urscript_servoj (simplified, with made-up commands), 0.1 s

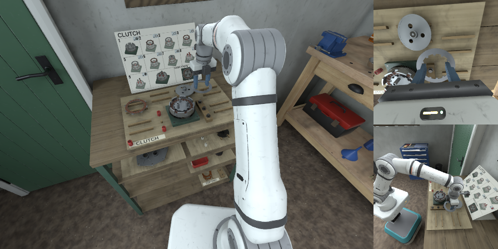R joints -14 36 74 0 70 -13, 667 150 102, 0 0 -100, 45 -89 0, 48. Torso joints 401. Camera 1 157 569, 65 6 -76, 10 -100 0
servoj([-0.2413, 0.6222, 1.2915, 0.0028, 1.2288, -0.2243])
rq_move(145)
set_torso([0.401])

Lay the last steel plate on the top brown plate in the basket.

servoj([-0.3086, 0.5221, 1.3924, 0.0048, 1.2364, -0.1482])
rq_move(139)
